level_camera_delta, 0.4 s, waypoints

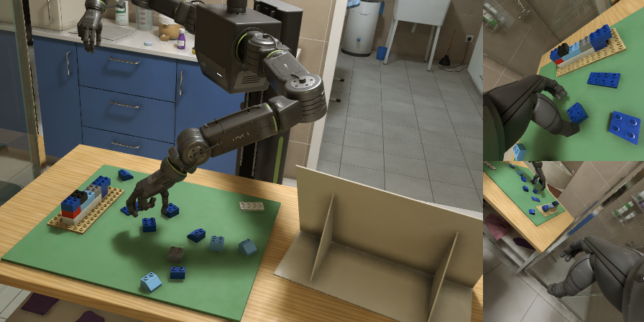R -443 475 1601, 0 100 0, -12 0 -99, 53, tips 13 6 104, 20 72 106, 6 72 105, -8 34 55, -18 33 50. L -159 681 985, 0 100 1, 97 0 24, 54, tips 13 -6 105, 20 -73 106, 5 -73 105, -8 -34 55, -18 -33 49. Base. Camera 742, 4 47 88, 100 -9 0

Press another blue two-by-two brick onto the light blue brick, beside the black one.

R500500500500500500499t500500500i500500500m500501500r500500500l500500500 L499510499500499500494t500496500i500503500m500504500r500500500l500500501 B500500500
